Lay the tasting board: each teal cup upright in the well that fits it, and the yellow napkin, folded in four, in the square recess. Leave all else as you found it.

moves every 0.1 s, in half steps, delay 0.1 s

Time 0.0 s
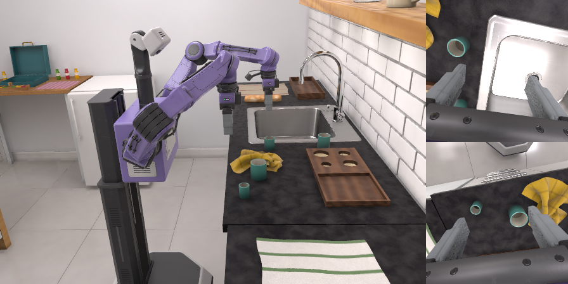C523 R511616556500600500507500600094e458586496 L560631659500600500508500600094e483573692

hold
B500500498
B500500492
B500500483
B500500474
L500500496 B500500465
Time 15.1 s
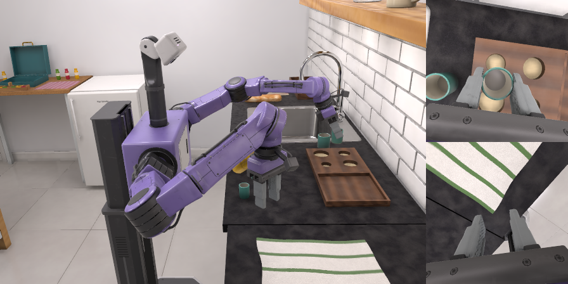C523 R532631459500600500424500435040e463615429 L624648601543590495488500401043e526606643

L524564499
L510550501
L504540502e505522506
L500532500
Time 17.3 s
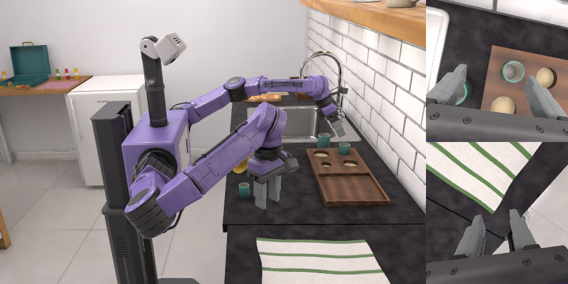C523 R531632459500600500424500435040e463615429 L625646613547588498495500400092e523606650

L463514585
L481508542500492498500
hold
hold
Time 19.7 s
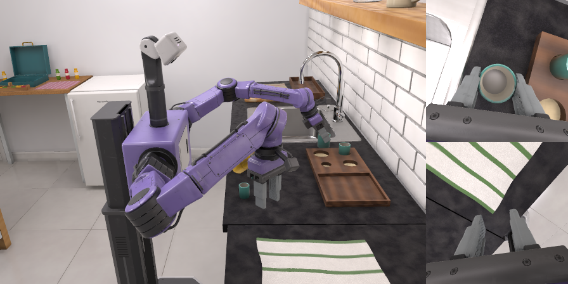C523 R532632459500600500424500435040e463615429 L618660630550587502505500400051e515611666

L493380471500506500500e502462478
L487404439500512500500
L484434411500516500500
L479462382500522500500
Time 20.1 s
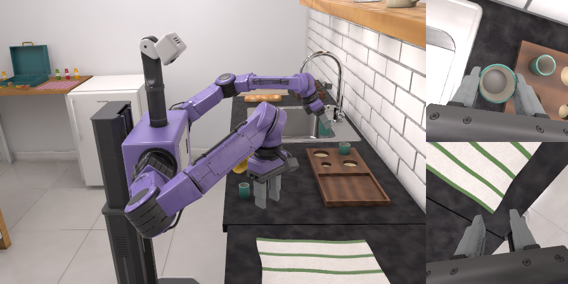C523 R531631459500600500424500435040e463615429 L617644625550587500502500400051e515605664

L475482362500526502500
L471492350500528500500e525486451
L471496344500528500500e528490445
L471500344500528500500e528494441
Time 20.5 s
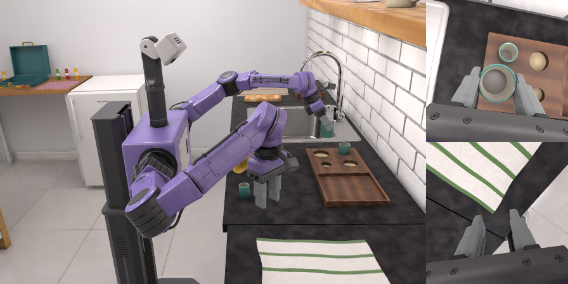C523 R531631459500600500424500435040e463615429 L614640605549587494489500401051e518602657

L474500352500528500500e527494437
L480500388
L487500433500514500500
hold
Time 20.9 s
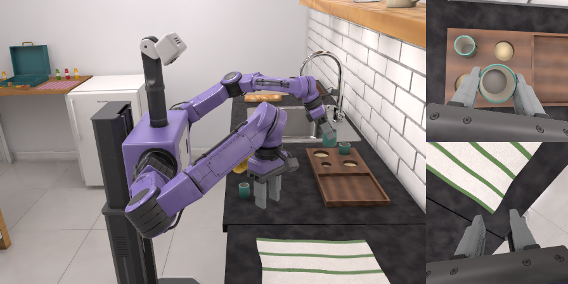C523 R532632459500600500424500435040e463615429 L610640584548587489476500403051e522601648

hold
hold
hold
L543506487
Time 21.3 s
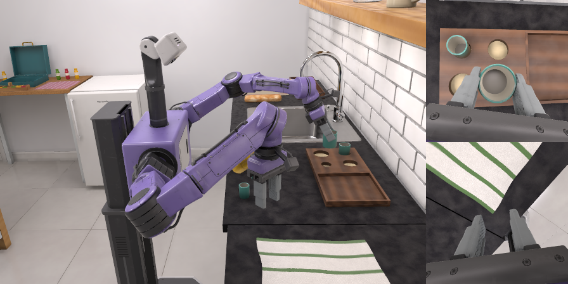C523 R531631459500600500424500435040e463615429 L610641583548587487474500403051e522600647

L584516477
L611532470
L611550470
L582574477
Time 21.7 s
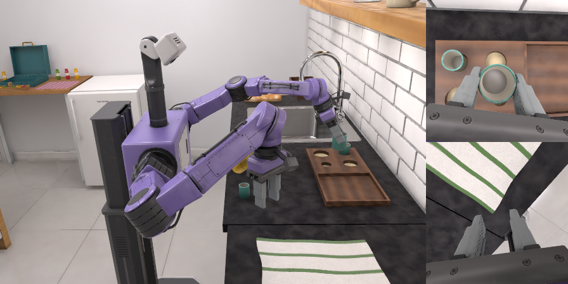C523 R531631459500600500424500435040e463615429 L620643580547587487474500403051e526603638

L549590489
L522582498e515544490
L508562501
L504544502
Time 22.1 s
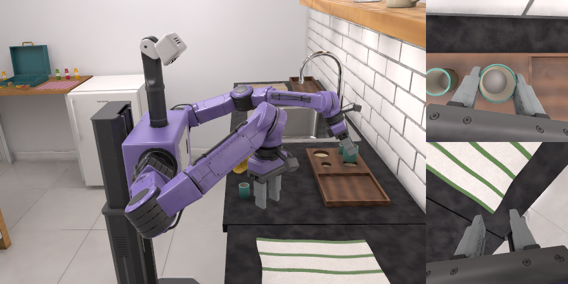C523 R531631459500600500424500435040e463615429 L628655577548587487474500403051e530611628

L500534500
L500524498
hold
hold
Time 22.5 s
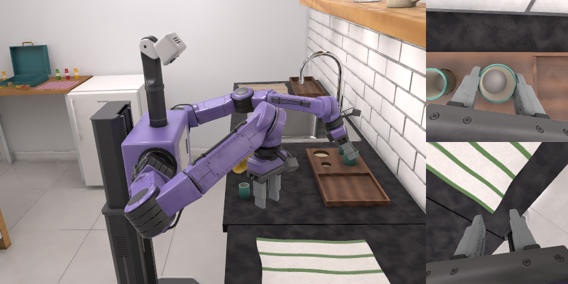C523 R531631459500600500424500435040e463615429 L629658577549586487474500403051e531613629

hold
L498472500
L492430501
L469400507
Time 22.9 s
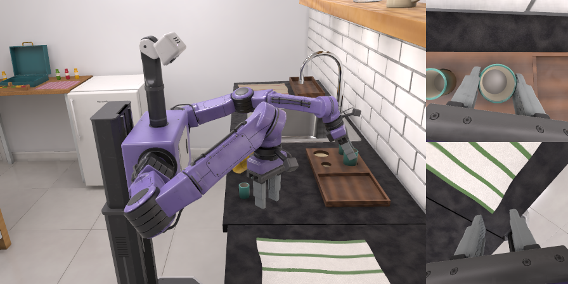C523 R531632459500600500424500435040e463615429 L629658577548587487474500403051e531613629

L437390517
L400416527e461438599
L381444535e451448618
L401470531
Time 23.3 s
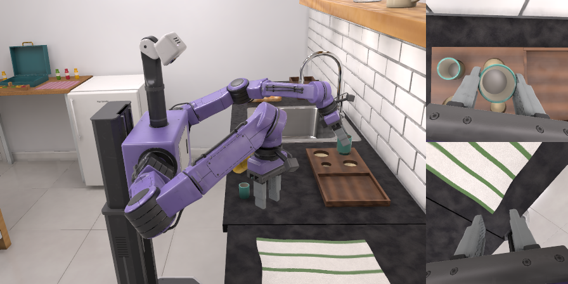C523 R531631459500600500424500435040e463615429 L620643579549586487474500403051e528605635

L434486519
hold
hold
hold
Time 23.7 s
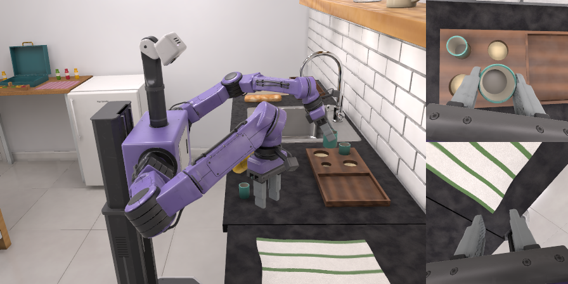C523 R531631459500600500424500435040e463615429 L610640583548587487474500403051e522601647

hold
L543506489
L584514479
L613532469
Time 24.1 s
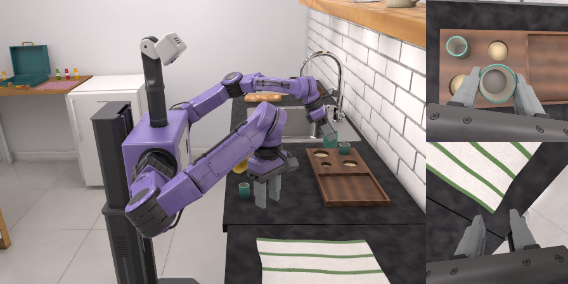C523 R531631459500600500424500435040e463615429 L611641582548587487474500403051e523601646

L613550467
L584574477
L551590488
L524582497e515544488
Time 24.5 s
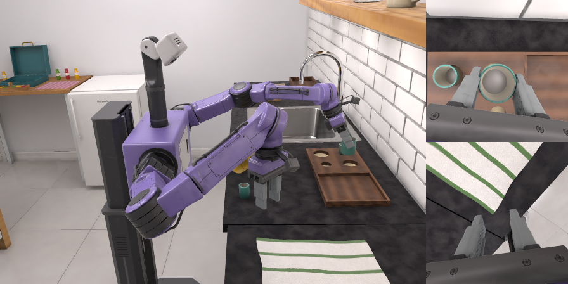C523 R532632459500600500424500435040e463615429 L627648578547587487474500403051e529607630

L508562499
L502544500
L500534500
L500524500
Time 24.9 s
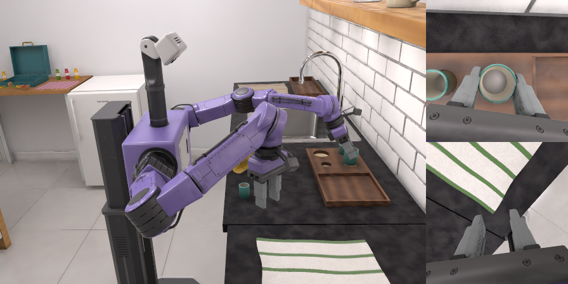C523 R532631459500600500424500435040e463615429 L629658577548587487474500403051e531613628

hold
hold
hold
hold
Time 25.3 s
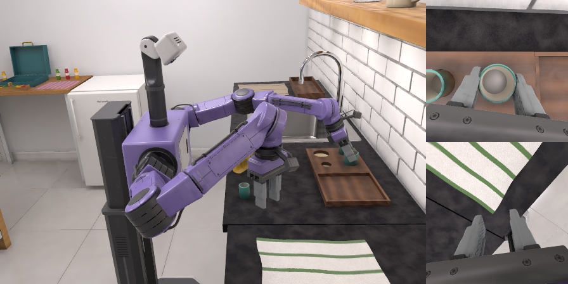C523 R531631459500600500424500435040e463615429 L629660577548587487474500403051e531614629

L498500500500500500517
hold
hold
hold
L500492500
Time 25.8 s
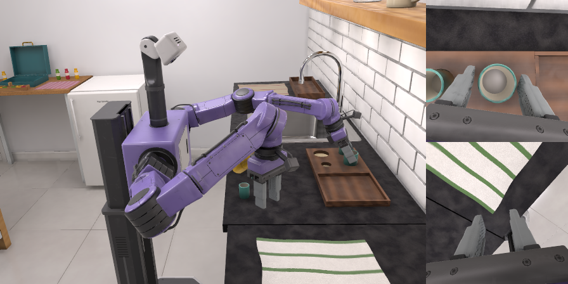C523 R531631459500600500424500435040e463615429 L629660577548587487474500403068e531614629

L496454500
L488414501
L468394500500502502500
L443398496500506504526
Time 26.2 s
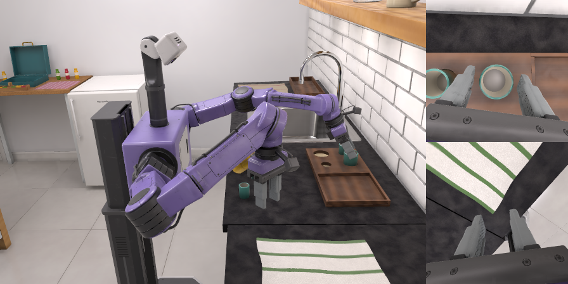C523 R532632459500600500424500435040e463615429 L628654577548587487474500403068e531612629

L409432492503510506500e473452563
L380462489503512508500e467458584
L358488485505516510500
L345500485505516510500
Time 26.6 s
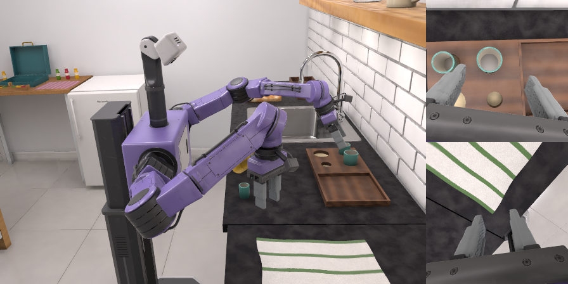C523 R531632459500600500424500435040e463615429 L616643576545588486470500405094e527604636

L339506483505518511500
L337510482505518511500e459474571
L337510482504518514500
L337510482504518514500
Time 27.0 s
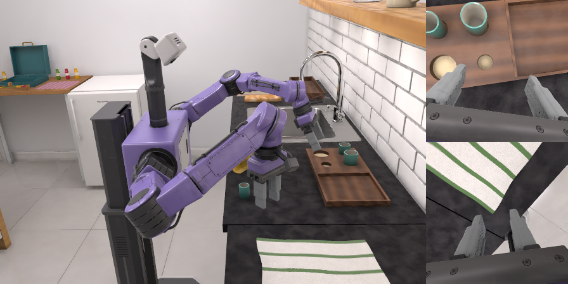C523 R531631459500600500424500435040e463615429 L593644573540590485462501408094e521599648

L337510484506518513500
L335510484505518511500e464480538
L335510482505518511500e467480532
L335510482505518511500e469482528
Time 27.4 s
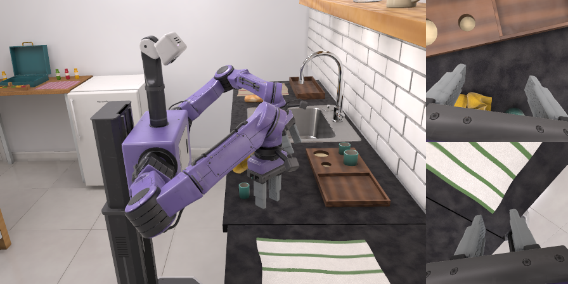C523 R531631459500600500424500435040e463615429 L569645571534593483453501412094e515595655

L337510484505518511500
L345510485505518511500
L384508489
L429506494
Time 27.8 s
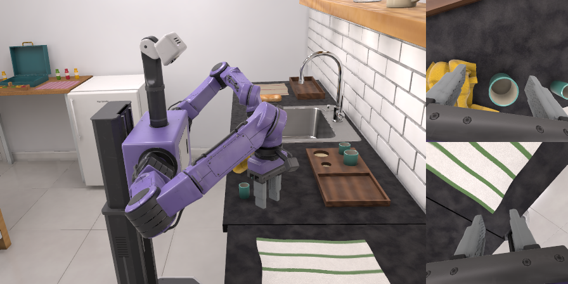C523 R531631459500600500424500435040e463615429 L545646568528594483445501416094e510592659

L468504498
hold
hold
hold
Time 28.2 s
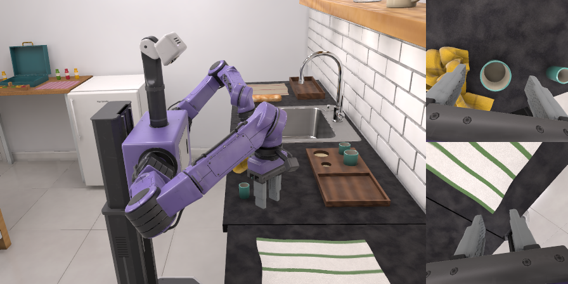C523 R532631459500600500424500435040e463615429 L539646568526595483444500417094e509590659

L498528500500500502488
L500554500
L498576500
L498578500e524532501
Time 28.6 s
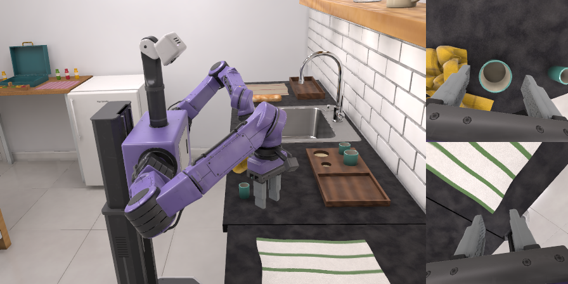C523 R531631459500600500424500435040e463615429 L539650568525595483444500417082e509591659

L498564500e520528502
L498546500
L500526500
hold
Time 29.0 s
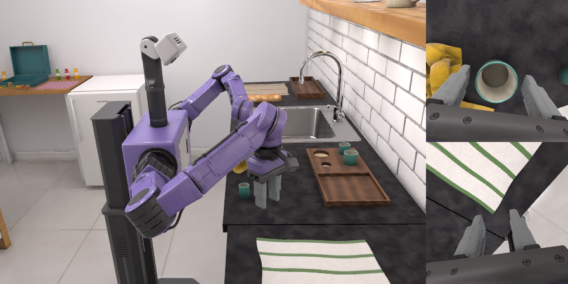C523 R531631459500600500424500435040e463615429 L539660568525595483444500417082e513595659

hold
L500502500498500500460
L500500500498500500460
L500500500498500500460
